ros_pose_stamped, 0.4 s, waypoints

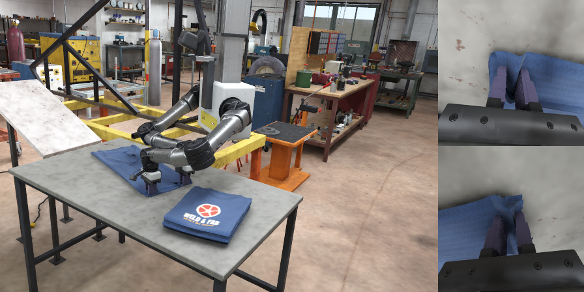R 255 119 18, 0 0 -100, -27 96 0, 16. L 440 170 18, 0 0 -100, 27 -96 0, 16. Base. Camera 831 1612 762, -43 -84 -32, -90 43 7
right_pose: {position: {x: 0.2547, y: 0.1194, z: 0.0179}, orientation: {x: 0.134, y: -0.991, z: -0.001, w: 0.001}}
right_gripper: {position: 0.0164}
left_pose: {position: {x: 0.4397, y: 0.1698, z: 0.0178}, orientation: {x: -0.991, y: -0.134, z: 0.000, w: 0.002}}
left_gripper: {position: 0.0164}
base: {forward: 0.0000, left: 0.0000, turn_left: 0.000}

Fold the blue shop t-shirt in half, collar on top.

right_pose: {position: {x: 0.2554, y: 0.1131, z: 0.0151}, orientation: {x: 0.134, y: -0.991, z: 0.001, w: 0.002}}
right_gripper: {position: 0.0081}
left_pose: {position: {x: 0.4397, y: 0.1643, z: 0.0156}, orientation: {x: -0.991, y: -0.134, z: 0.001, w: -0.002}}
left_gripper: {position: 0.0079}
